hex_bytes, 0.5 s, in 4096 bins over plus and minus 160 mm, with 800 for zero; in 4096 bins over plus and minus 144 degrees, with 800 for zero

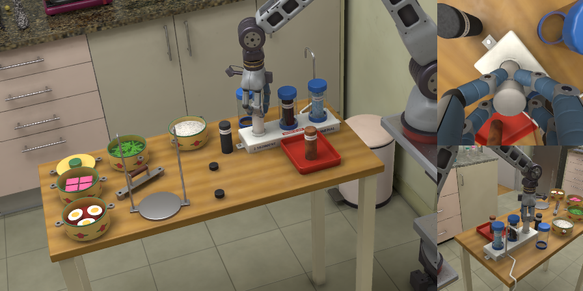R 16 1041 1704, 0 100 0, 39 0 92, 6, tips 20 -10 144, 18 12 144, -18 11 145, -18 -13 145. Camera 2006, -5 56 83, 100 10 0

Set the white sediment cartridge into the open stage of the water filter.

7FC802892800800800FFF800800800800800800800800800800800800
